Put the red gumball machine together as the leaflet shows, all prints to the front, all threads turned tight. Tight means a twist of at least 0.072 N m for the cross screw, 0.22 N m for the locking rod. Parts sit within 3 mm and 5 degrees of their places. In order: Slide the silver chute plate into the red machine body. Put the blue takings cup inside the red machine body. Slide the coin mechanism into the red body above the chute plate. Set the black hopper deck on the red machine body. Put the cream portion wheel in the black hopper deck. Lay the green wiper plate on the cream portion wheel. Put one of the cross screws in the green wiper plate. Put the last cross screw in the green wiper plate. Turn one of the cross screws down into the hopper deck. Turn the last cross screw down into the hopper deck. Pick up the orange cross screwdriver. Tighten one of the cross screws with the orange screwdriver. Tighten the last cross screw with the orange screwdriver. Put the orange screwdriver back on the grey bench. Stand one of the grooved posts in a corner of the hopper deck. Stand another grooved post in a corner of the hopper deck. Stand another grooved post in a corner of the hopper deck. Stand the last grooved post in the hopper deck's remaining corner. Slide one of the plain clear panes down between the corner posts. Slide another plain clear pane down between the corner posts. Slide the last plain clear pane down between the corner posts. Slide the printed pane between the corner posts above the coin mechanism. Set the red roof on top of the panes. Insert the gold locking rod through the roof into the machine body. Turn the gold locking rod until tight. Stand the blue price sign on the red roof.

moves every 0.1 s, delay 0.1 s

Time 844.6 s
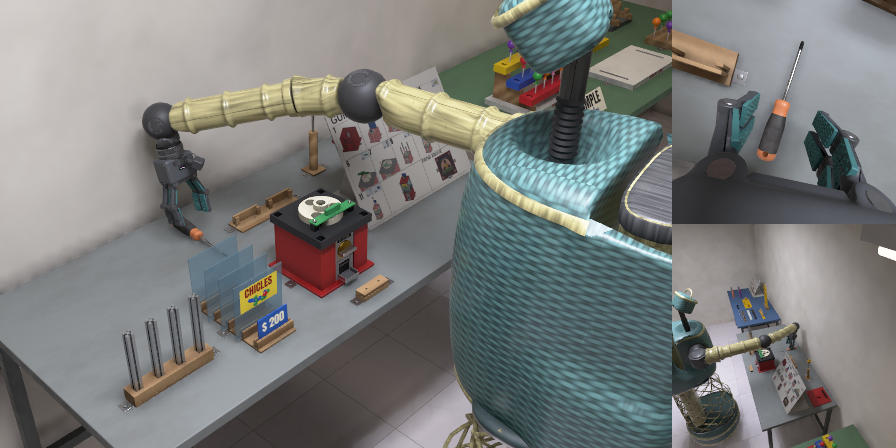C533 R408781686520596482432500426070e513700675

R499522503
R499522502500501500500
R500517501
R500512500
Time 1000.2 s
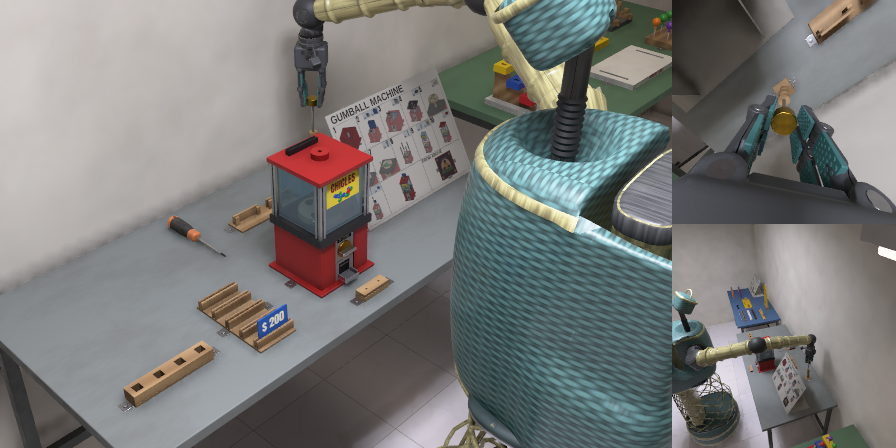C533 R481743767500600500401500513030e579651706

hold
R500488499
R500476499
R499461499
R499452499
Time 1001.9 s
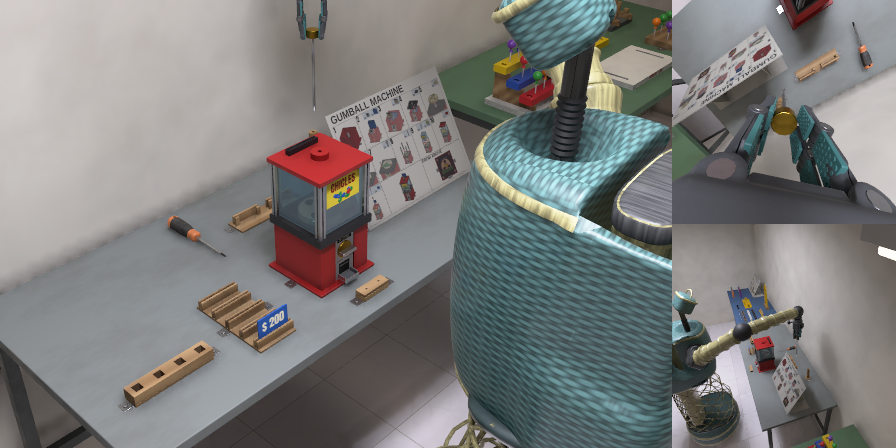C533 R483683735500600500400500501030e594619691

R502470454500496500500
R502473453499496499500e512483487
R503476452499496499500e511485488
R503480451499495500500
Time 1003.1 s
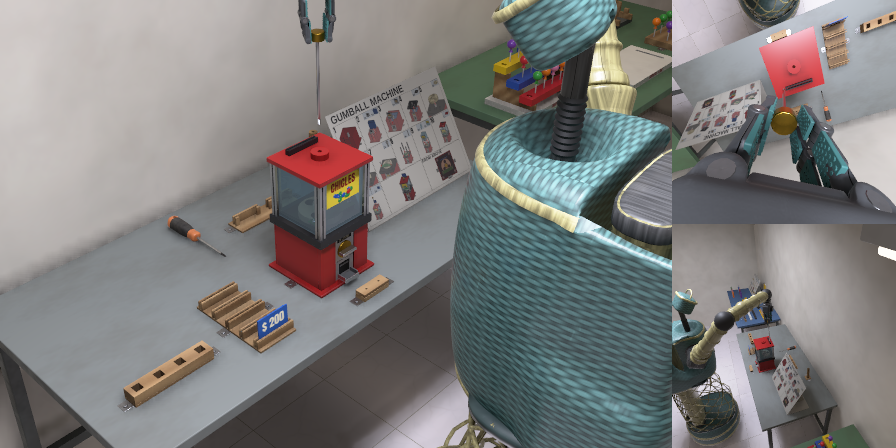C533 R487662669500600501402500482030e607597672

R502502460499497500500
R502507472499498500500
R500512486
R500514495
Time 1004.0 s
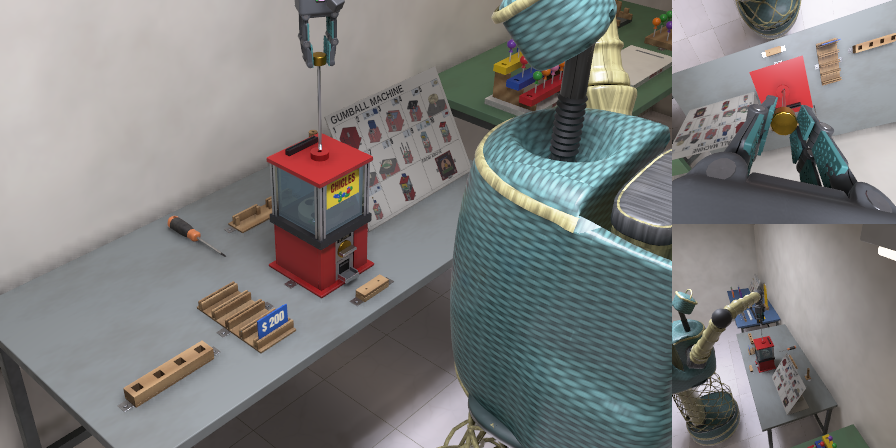C533 R488667653500600500403500477030e607594667

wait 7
R500500500
hold
hold
hold
R499501504
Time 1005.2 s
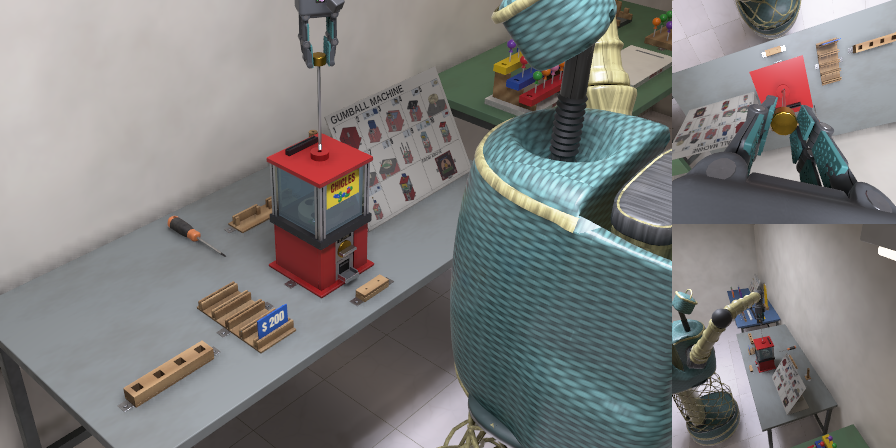C533 R488667654500600500403500477030e607594667

R498502508
R498502506
R499502501
R500503498
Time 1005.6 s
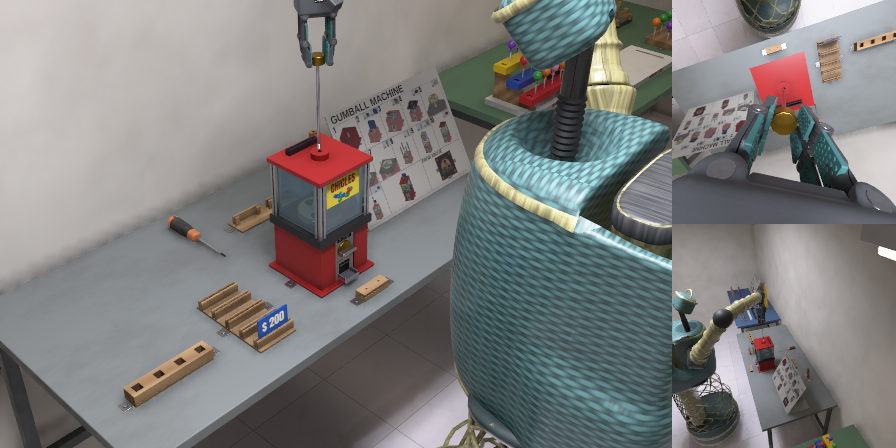C533 R487668656500600500403500478030e606594668

R500503499
R500503500
R500504500
hold
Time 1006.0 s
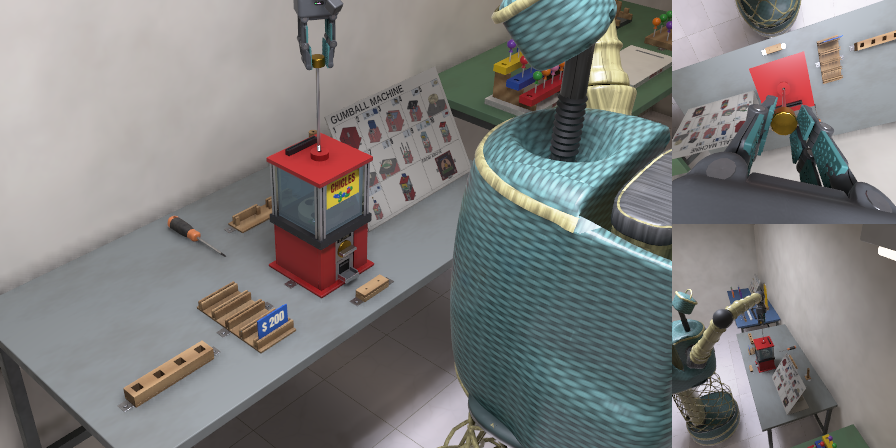C533 R487669656500600500403500477030e606595669

hold
hold
R500499500
R500496500
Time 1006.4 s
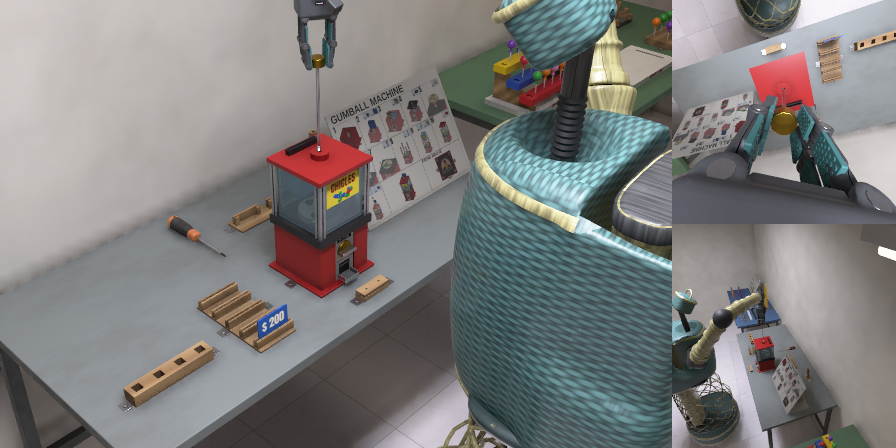C533 R487669656500600500403500477030e606595668

R500495500
R500496498
R501497495
R502497492
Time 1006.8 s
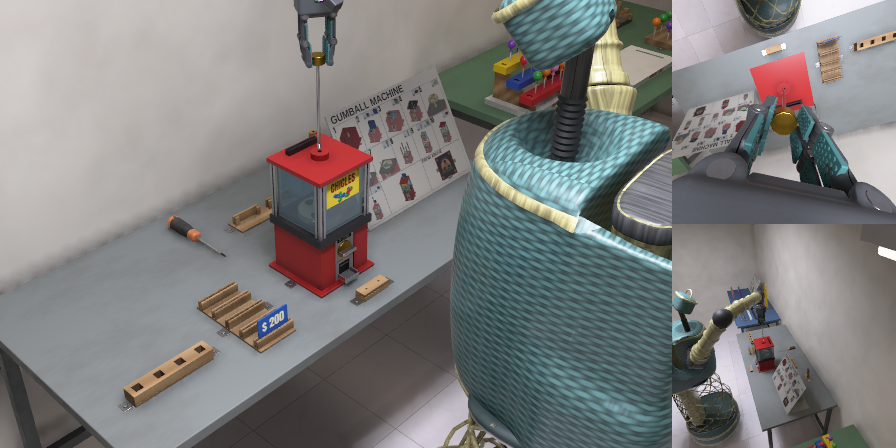C533 R488667655500600500403500477030e606594668

R501497493
hold
R500499500
hold
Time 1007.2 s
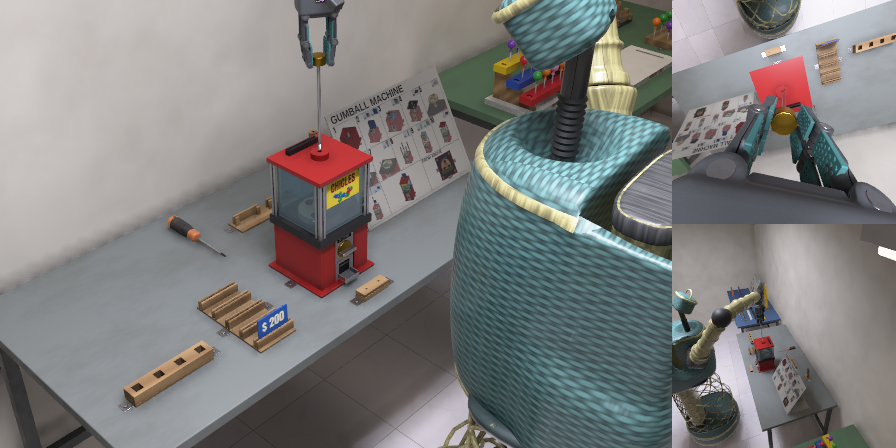C533 R488667653500600500403500477030e607593667

hold
hold
hold
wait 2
R499500503
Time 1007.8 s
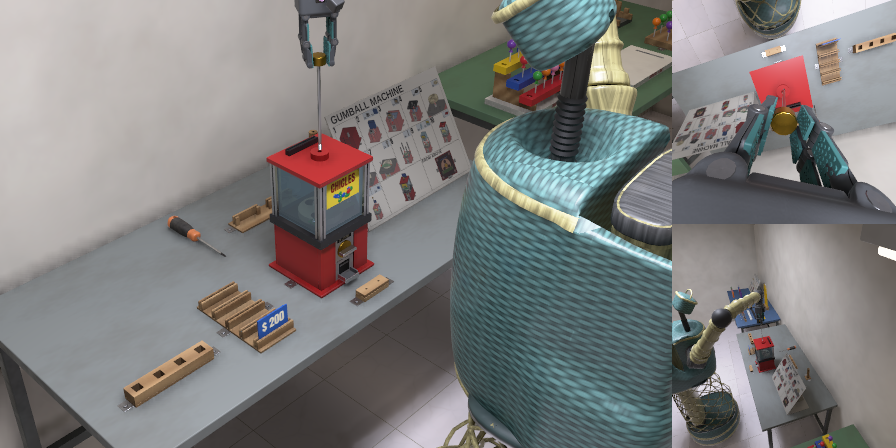C533 R488667654500600500403500477030e607594667

R497501507e498505506
R498502506
R499503502
R500503498
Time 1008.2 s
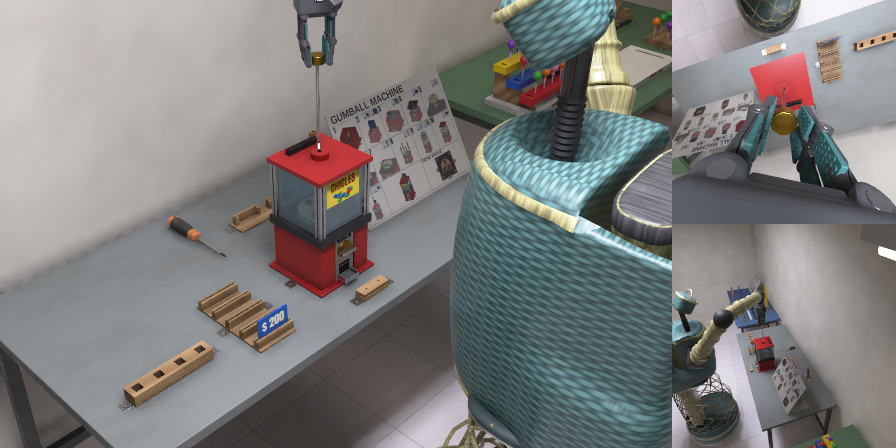C533 R487668656500600500403500477030e606595669

R500503498
R500503499
R500503500
R500503500
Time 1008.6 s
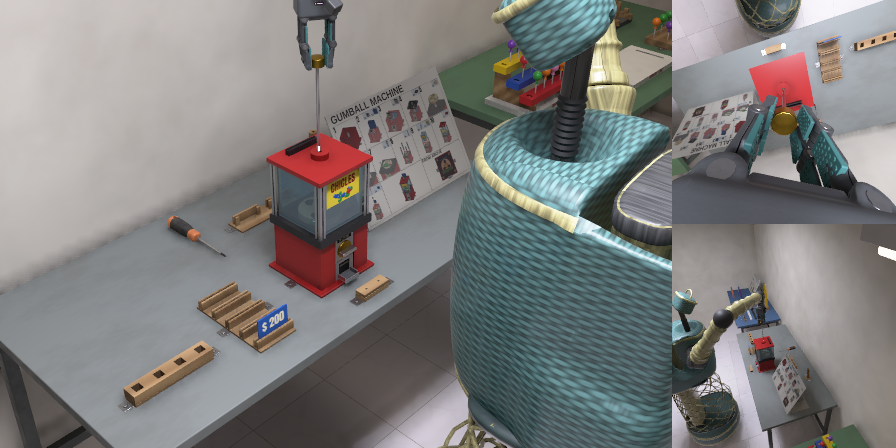C533 R487669656500600500403500477030e606595669

hold
hold
R500499500
R500495500
R500494500
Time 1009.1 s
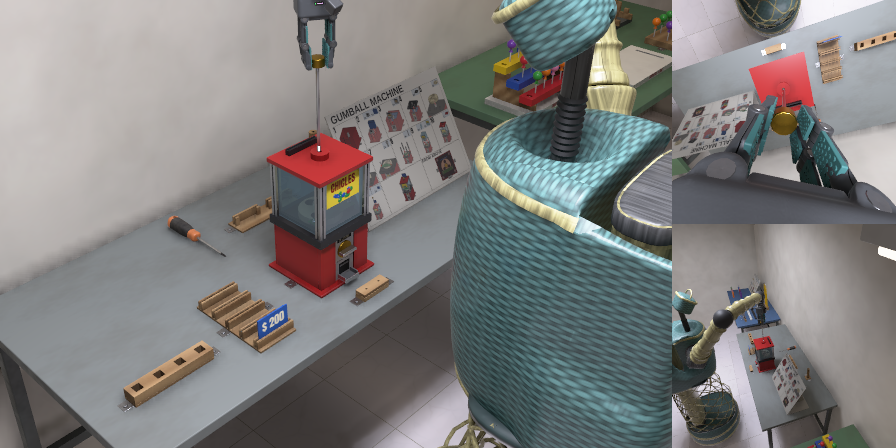C533 R487669656500600500403500477030e606595669

hold
R500499500
R499500501
hold
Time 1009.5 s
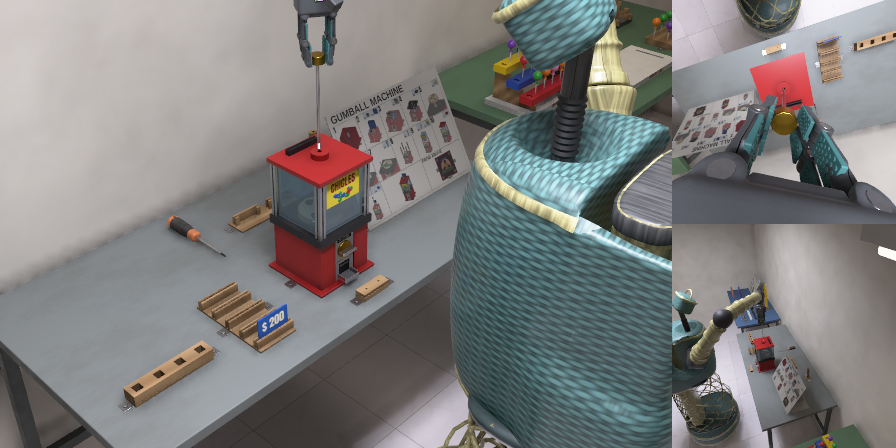C533 R487667656500600500403500477030e606595669

R500501500
R500502499
R500503499
R500504500
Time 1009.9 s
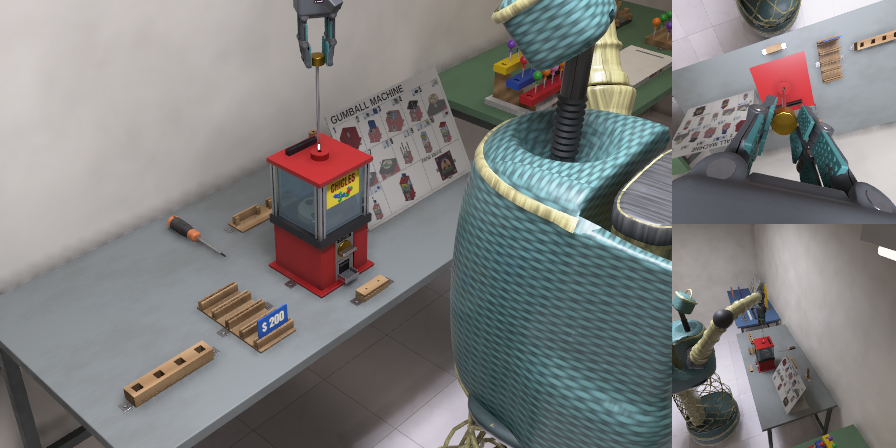C533 R487668656500600500403500477030e606595669

R500503500
R500503500
hold
hold
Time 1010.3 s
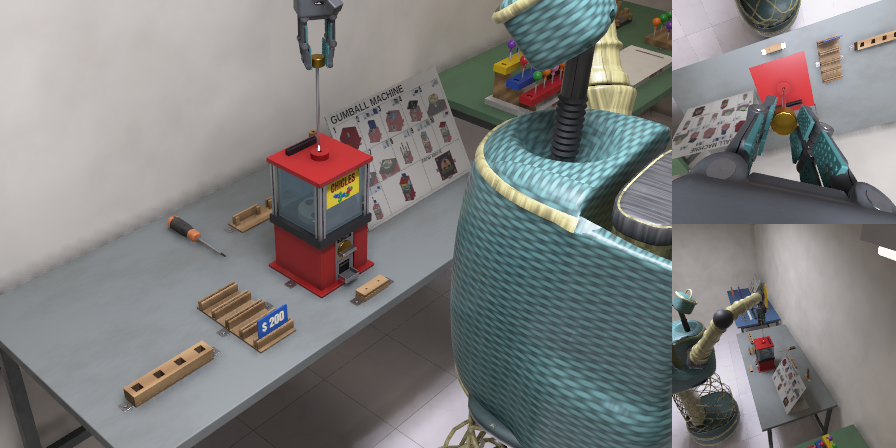C533 R487669656500600500403500477030e606595669

R500499500
R500495500
R500494499
hold
R500499497
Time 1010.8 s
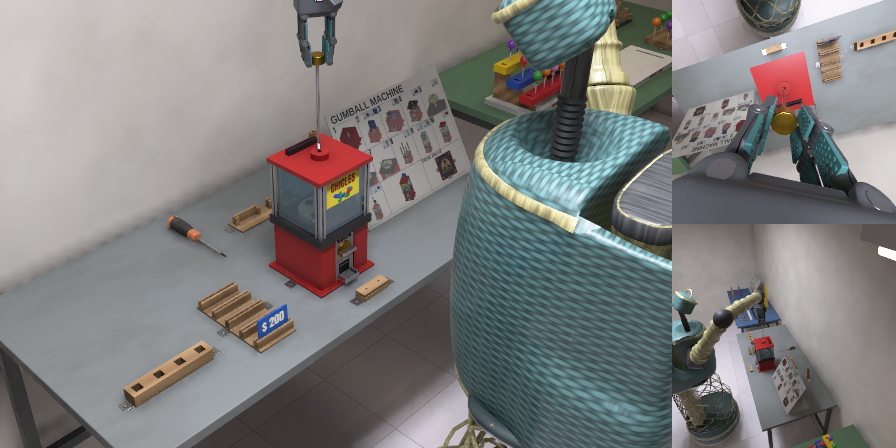C533 R487667656500600500403500477030e606595669

R500500497
R500500497
R501501498
R500502499
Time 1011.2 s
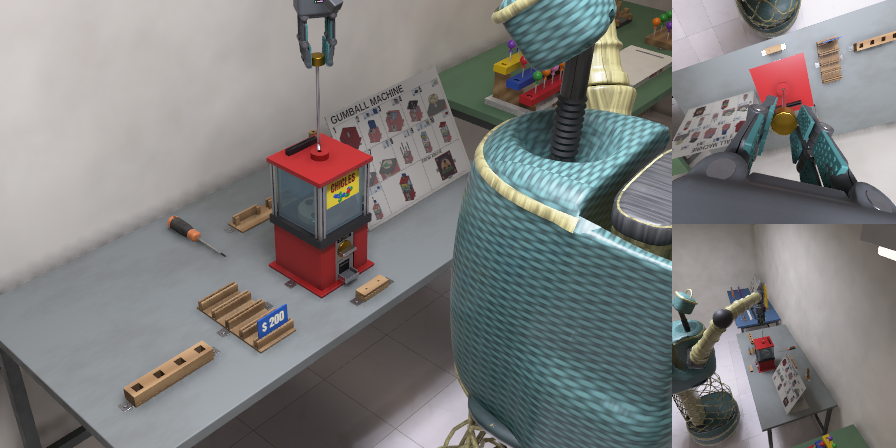C533 R487668655500600500403500477030e606595668

R500503500
R500504500
R500503500
R500501500
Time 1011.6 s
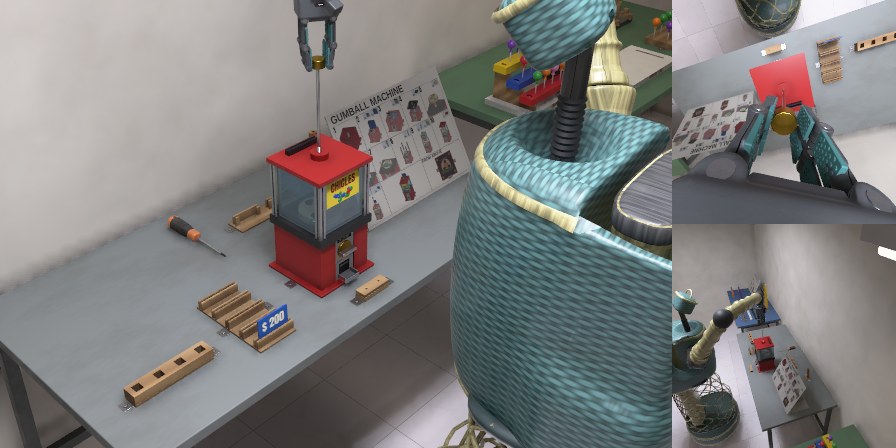C533 R487670655500600500403500477030e606595669

hold
hold
R500511499
R500523499
R500534500
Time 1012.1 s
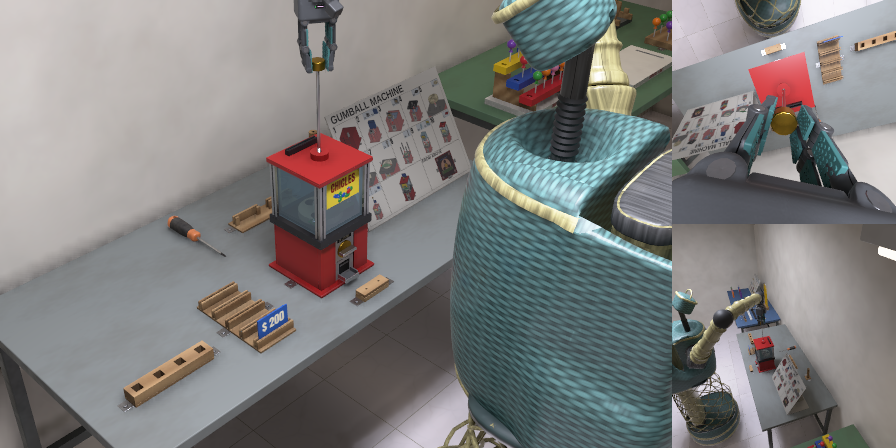C533 R488672655500600500403500477030e606595669

R500540501
R500544500e490510511
R500542500e489510510
R501536500e491508507
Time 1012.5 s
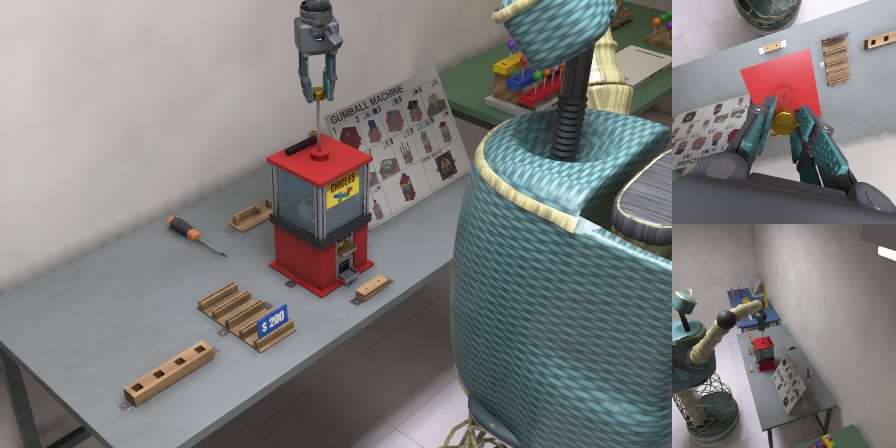C533 R487689655500600500403500477029e602599673

R501528499e492506505
R500518499e494504504
R500511499
R501505500
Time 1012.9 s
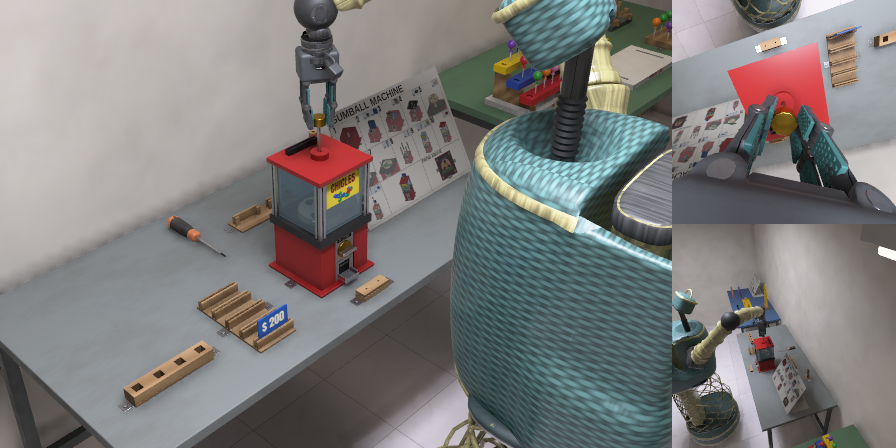C533 R487702655500600500403500477029e598601675

hold
hold
hold
R499509499
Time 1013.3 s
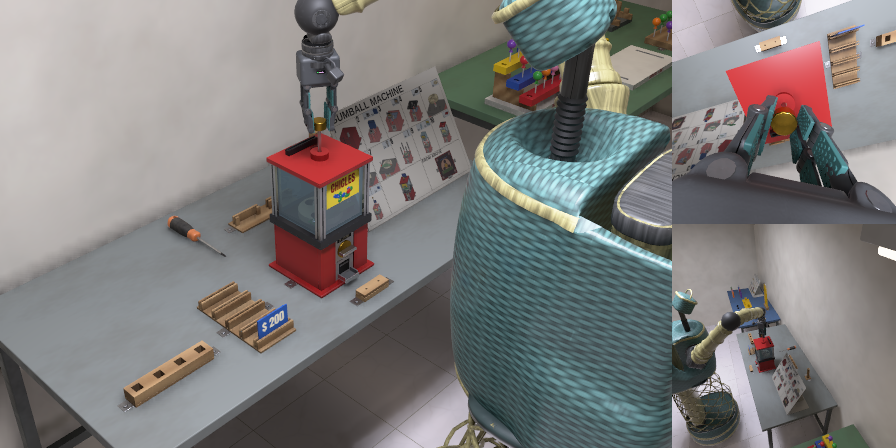C533 R488704656500600500403500477029e598602676

R500519500
R500523500
R500522500
R500517499
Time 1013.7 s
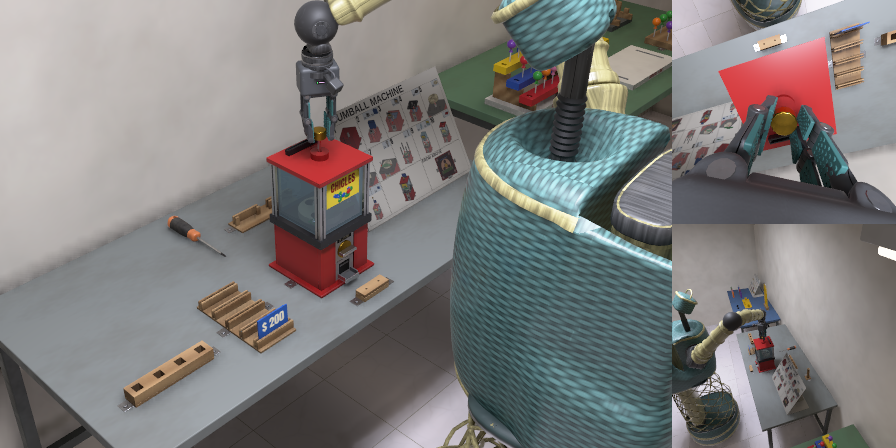C533 R487711656500600500403500477029e595603677

R500510499
hold
R500500500
hold
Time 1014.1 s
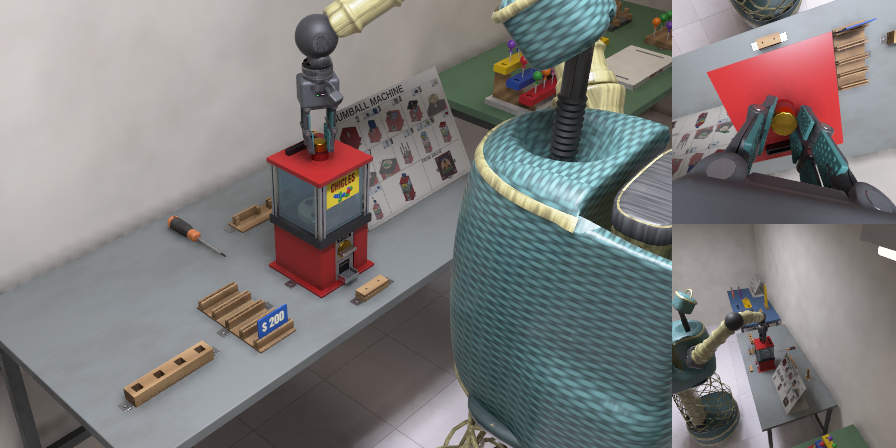C533 R488716656500600500403500478030e593604677

hold
R500500500
R500502500501500500512
hold
hold
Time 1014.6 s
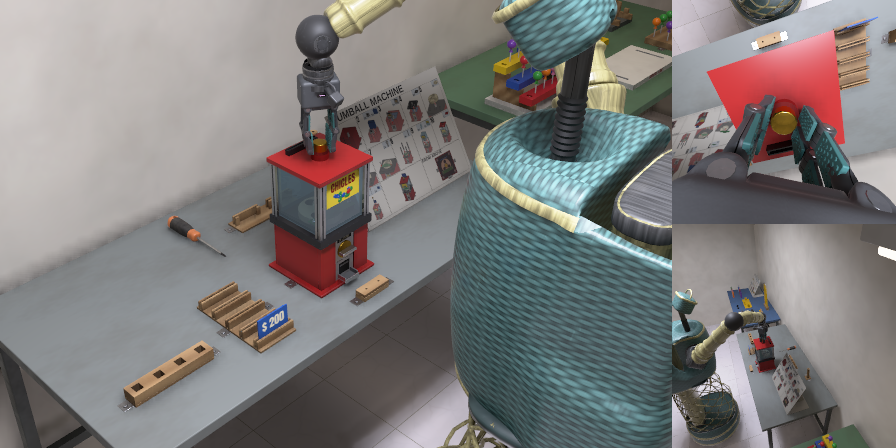C533 R488717656500600500403500478041e593604677

hold
R500499499500496500500
R500499499500480500500
R500500500499464500500e506521523
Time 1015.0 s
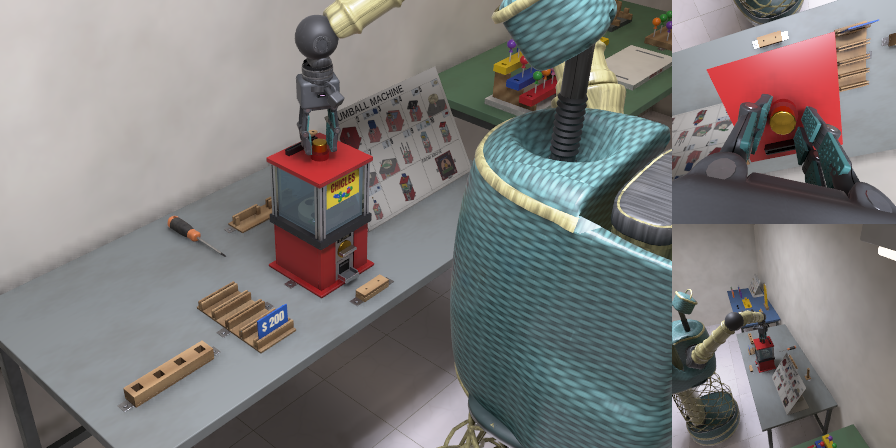C533 R487716656500600501404500471042e593604677

R500500501499456500500
R500500501500455500500
R500499499500455500500e503523520
R500499498500458500460
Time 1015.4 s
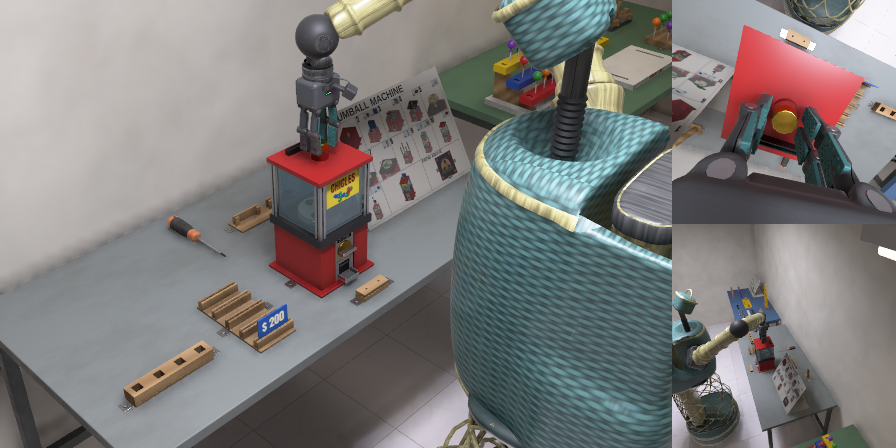C533 R488716656500600500443500418042e595613686

R500500500500474500460
R500500500500492500465
R500500500
R500500500500504500500
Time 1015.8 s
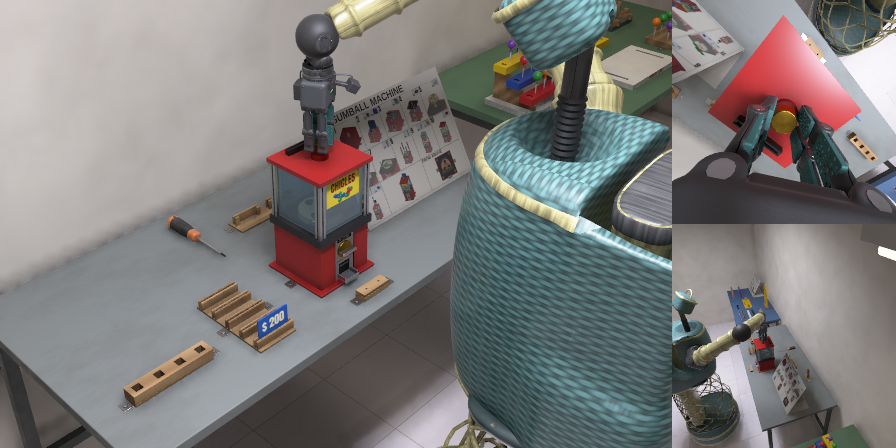C533 R488716656500600500471500404030e596619691

R499500499500524500500
R499500499500545500500e496481483
R499500499500554500500
R499500499500555500500
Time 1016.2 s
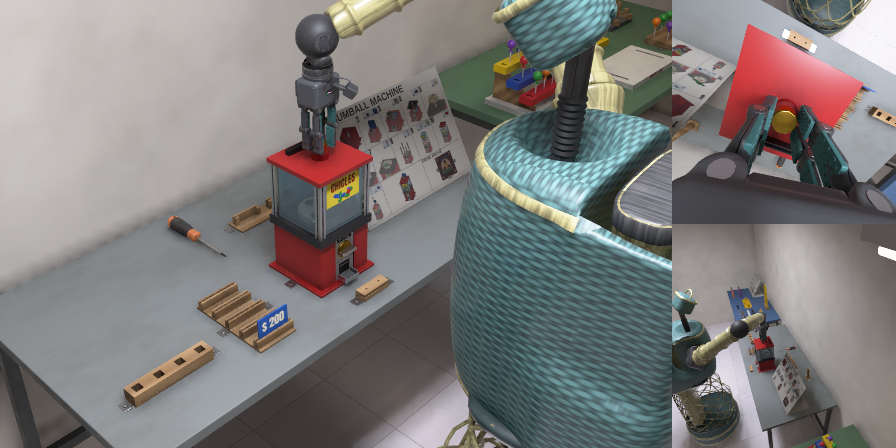C533 R488716656500600500432500427030e595614687

R499500499501557500500
R499500499501558500500e492471467
R499500499501558500500
R499500499500558500500
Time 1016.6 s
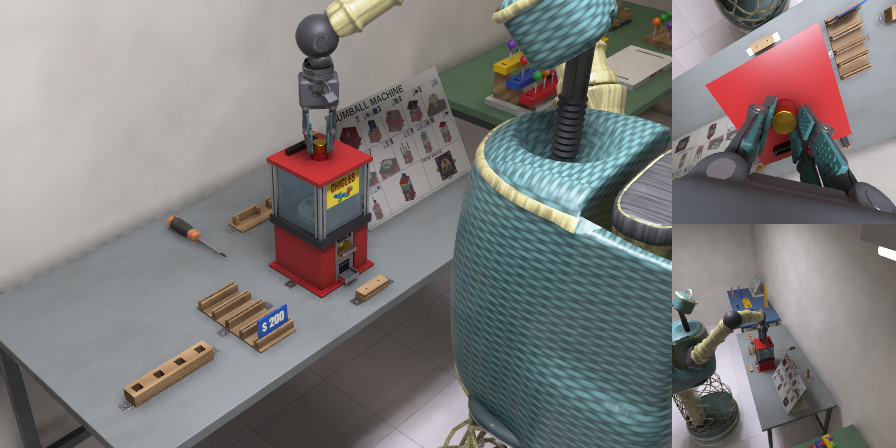C533 R488716656500600500400500505030e592602675

R498500499501559500500
R498500499501559500500
R498500499501559500500
R498500499501558500500e481479451
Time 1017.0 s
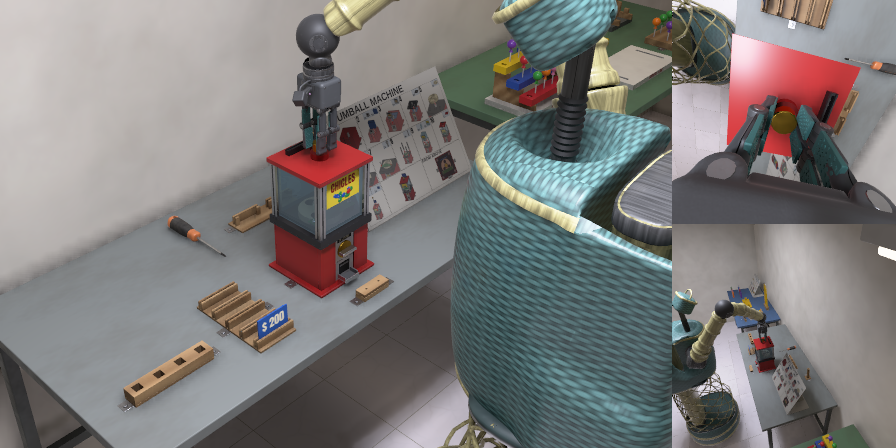C533 R488716656500600499442501581029e587590657

R498500499501558500500
R498500499501559500500
R498500499501559499500
R498500499501558499500
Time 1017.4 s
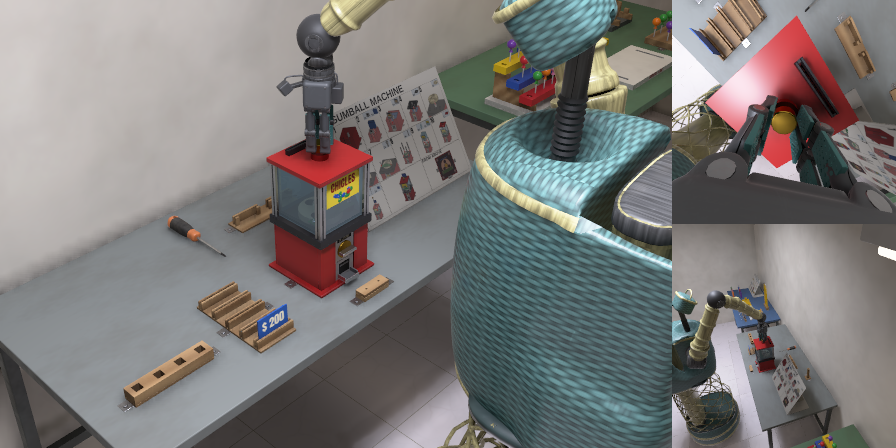C533 R488716656500600499527501596029e579582635

R498499499501558499500
R498499500502559500500
R498499500502559499500
R498499500502558499500
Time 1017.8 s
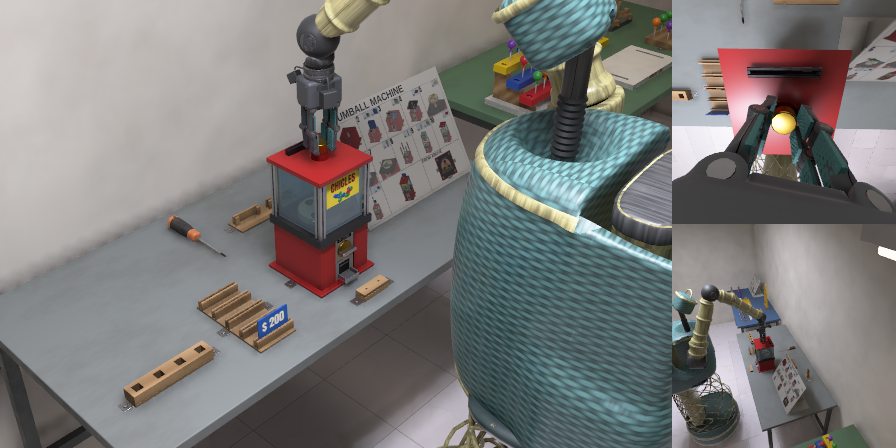C533 R488716656500600499592501539029e568580613

R498499500501554499500e476507456
R498499500501549499500e489504480
R498499500501546499500e497501494
R498499500501545500500e498500496
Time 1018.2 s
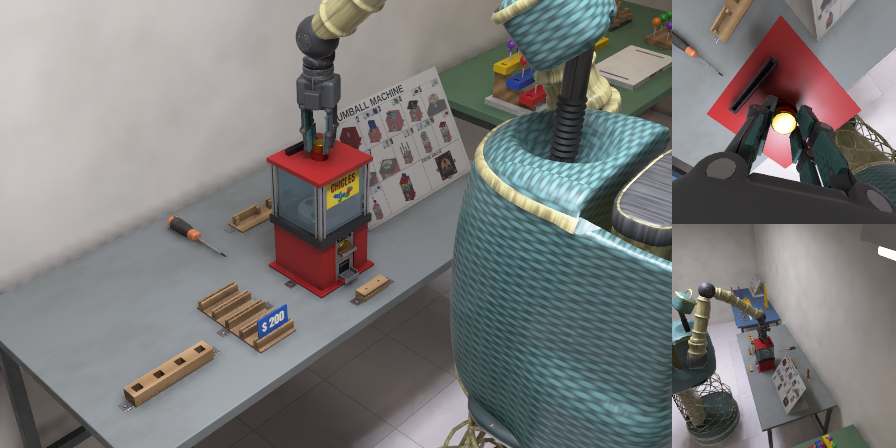C533 R488717656500600500592500462029e559582597

R498499500500544500500e497501495
R498499500500533500500e498501496
R499499500500515500500
hold
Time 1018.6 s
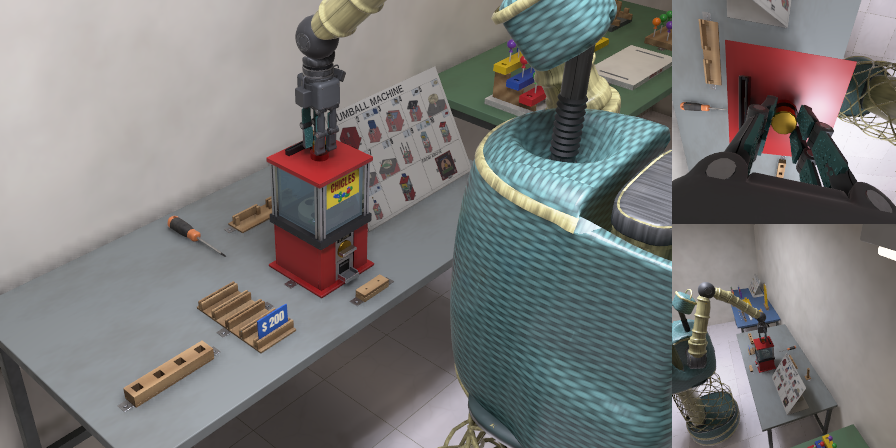C533 R488717656500600500559500419029e558582595

hold
R499499500500500500513
hold
hold
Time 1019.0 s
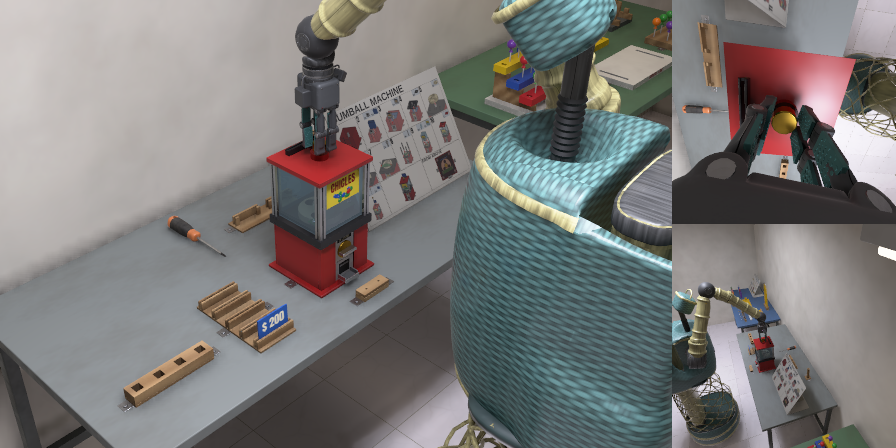C533 R488716656500600500558500419039e558582595

hold
R500500500500494500500
R500500500500473500500
R500500500500452500500e524492543
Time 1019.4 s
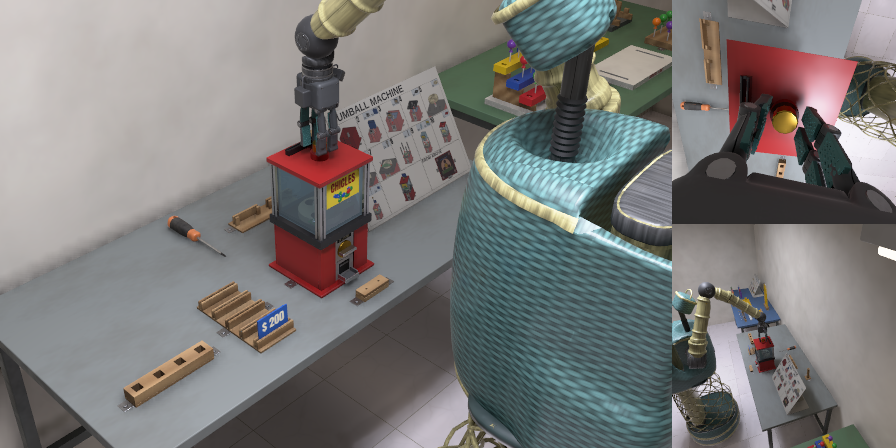C533 R487716656500600500566500424042e558582596

R501500500500443500500
R500500500499442500500
R499500499499442500500
R499500499500442500500
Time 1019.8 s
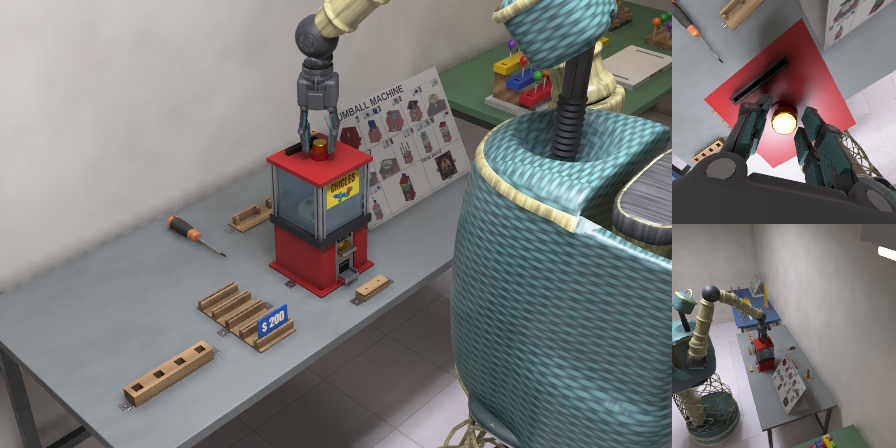C533 R488716656500600500600500501042e569580616

R500500500500442500500e524508553
R501500500499442500500
R501500501499443500500
R500501500500443500500
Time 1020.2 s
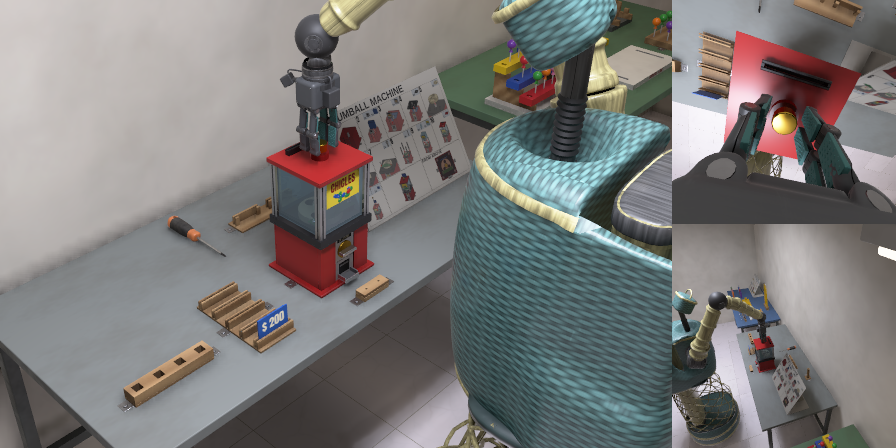C533 R488716656500600500562500579042e580583639

R499500499500442500500e518522549
R499500499499442500500
R500501500499442500500
R501501500500442500500e513528543
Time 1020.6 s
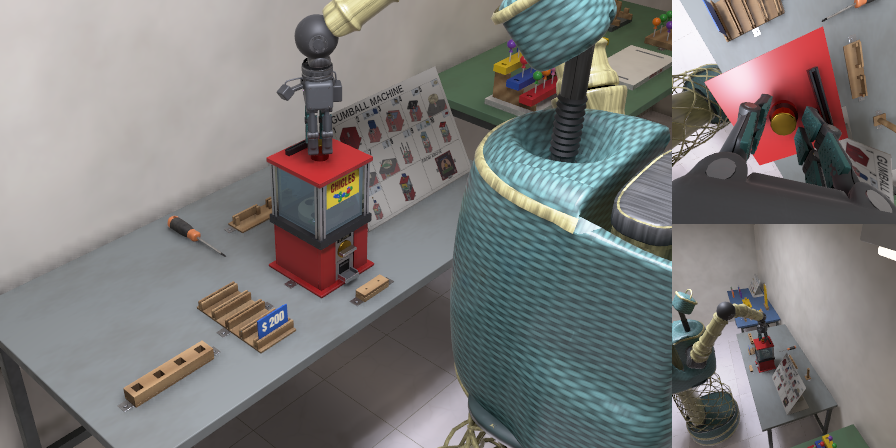C533 R487716656500600500477500597042e588592660

R500500499500443500500
R499500499499443500500
R499500500499443500500e507530533
R500500500500444500500
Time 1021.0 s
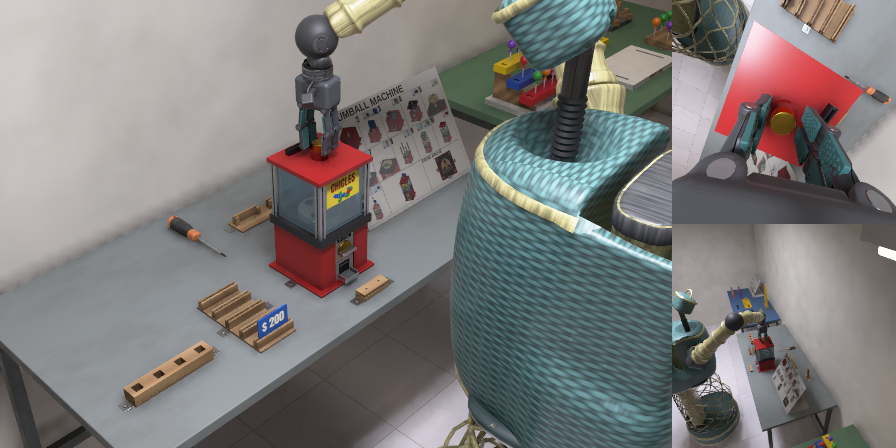C533 R487716656500600500410500544042e593605678

R500500499500445500500e505528527
R500500499500445500500
R500501500500446500500
R500501499500447500500e502525520
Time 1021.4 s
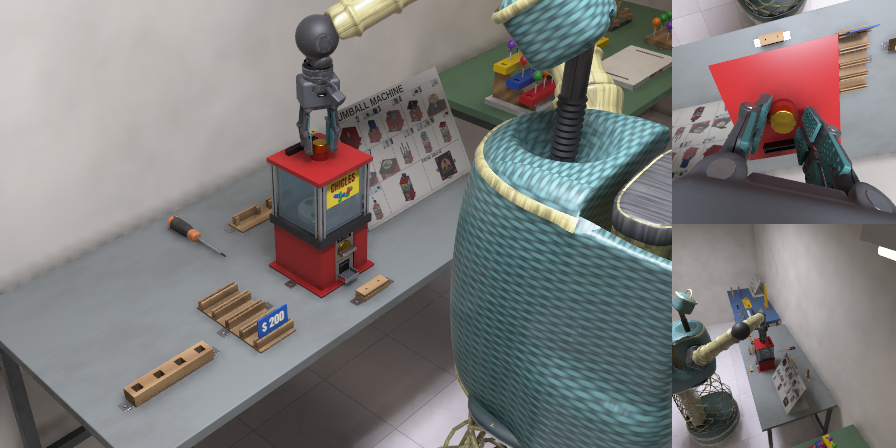C533 R488716656500600500408500461042e595617690

R500500499499447499500
R500500500499447499500
R500500500500460500460e501518512
R500500499500481500460
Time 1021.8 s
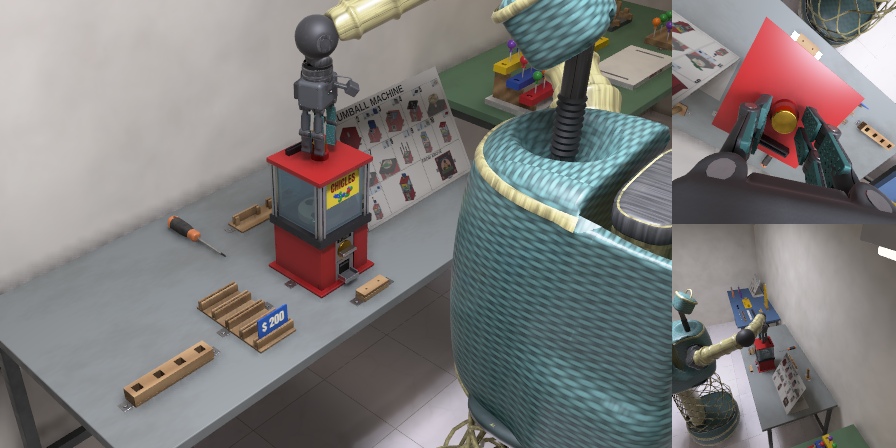C533 R488716656500600500463500407042e596627697

R500500499500496500460
hold
hold
R499500500500500500500
R499500500500512500500
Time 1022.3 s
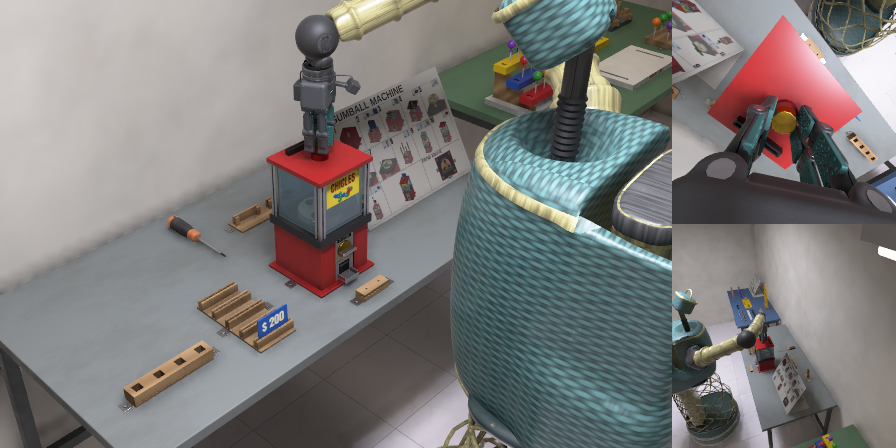C533 R488716656500600500471500404029e596630699

R499500500500534500500
R499500500500548500500e500480486
R499500500501553500500
R499500499501554500500e498476482
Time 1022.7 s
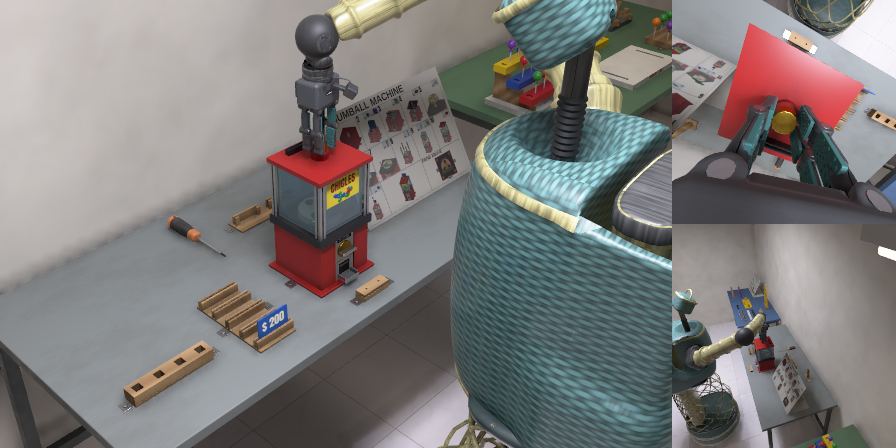C533 R488716656500600500433500425029e596624695

R499500499501554500500
R499500499501555500500e496474478
R499500499501556500500
R499500499501556500500
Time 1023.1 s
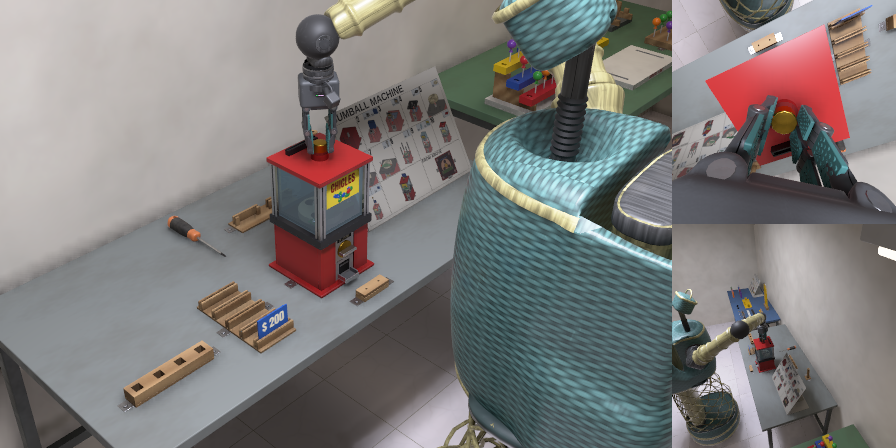C533 R488717656500600500400500499029e595614687

R499500499501556500500e493472469
R498500499501557500500
R498500499500558500500
R498500499501559500500e488471459
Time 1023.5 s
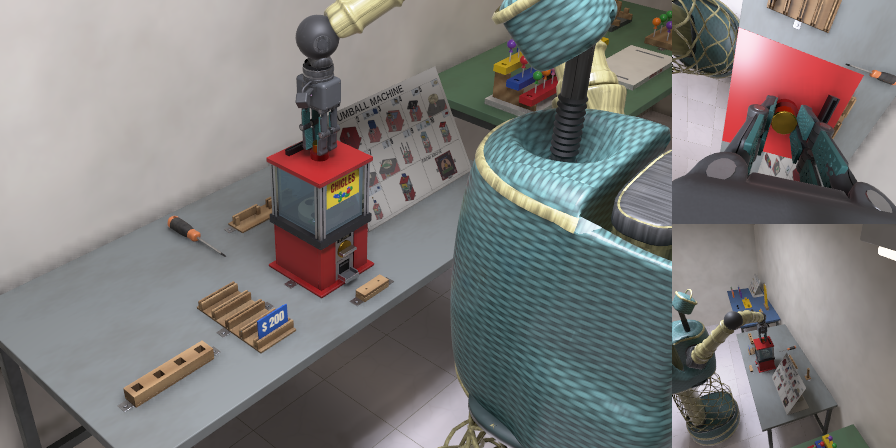C533 R488717656500600500434500576029e592601674

R498500500501559500500
R498500500501558500500
R498500500501558500500
R498500500501558500500e480478448
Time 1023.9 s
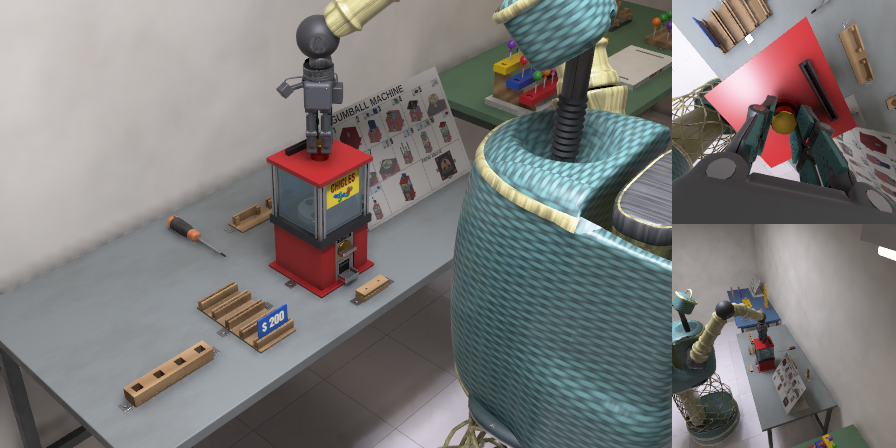C533 R488717656500600499529501596029e584587650

R499499500501558499500
R499499500501559499500e476485446
R499499500502559499500
R499499500502558499500e474492444
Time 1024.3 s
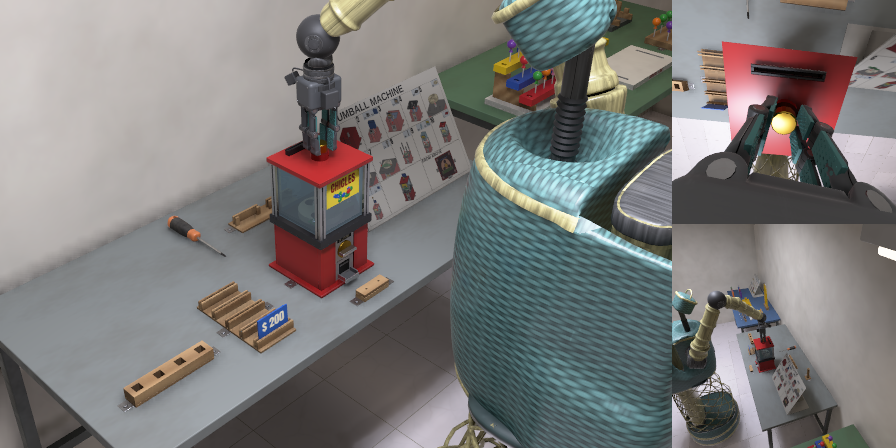C533 R488717656500600499588501547029e578582634

R499499500502558499500
R499499500501558499500
R499499500501559499500
R499499500501556499500e472507449
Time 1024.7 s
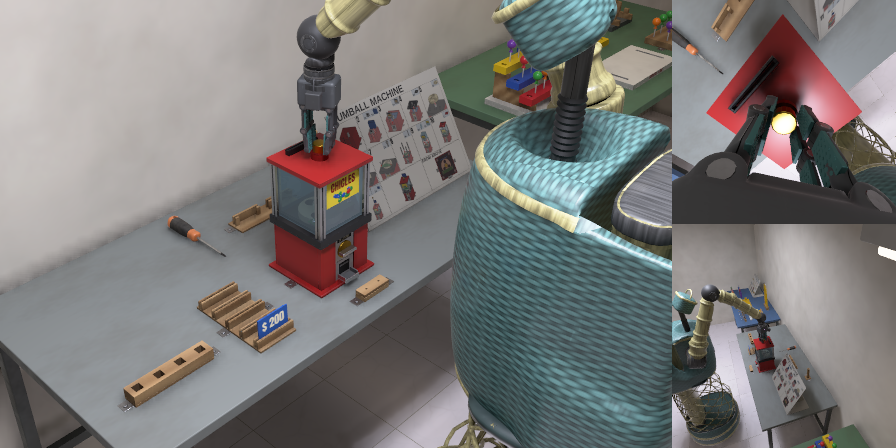C533 R488717656499600499592501461029e567580611

R499499500501536499500
hold
R499499500
hold
